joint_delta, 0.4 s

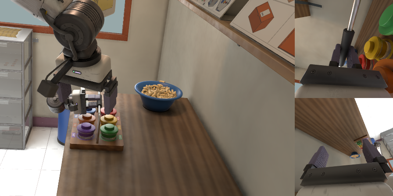R joints 46 113 -70 123 113 -60 -84, 255 -506 472, 2 31 -95, -100 7 0, 94. L joints -34 17 -58 74 -117 -102 44, 39 168 150, 92 36 13, 12 5 -99, 21. Torso joints 630. Base. Camera 503 -1142 775, -17 91 -39, 96 24 13

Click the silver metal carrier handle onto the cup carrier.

R501501501499501498499500 L507491501476506499515479 T499 B500500500
